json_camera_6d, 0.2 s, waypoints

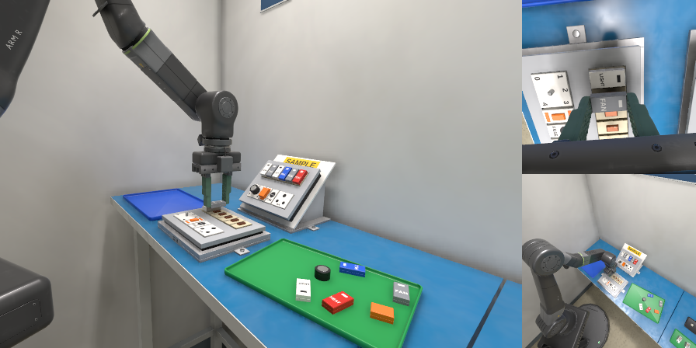R -110 65 663, -4 98 17, 77 -8 64, 41. Camera 248, 4 -98 -17
{"arm": {"position": [-0.110, 0.065, 0.663], "rotation": [-0.643, -0.158, 0.750, 0.765, -0.081, 0.639], "gripper": 0.041}}

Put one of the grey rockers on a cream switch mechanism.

{"arm": {"position": [-0.110, 0.076, 0.666], "rotation": [-0.642, -0.158, 0.750, 0.766, -0.080, 0.638], "gripper": 0.031}}
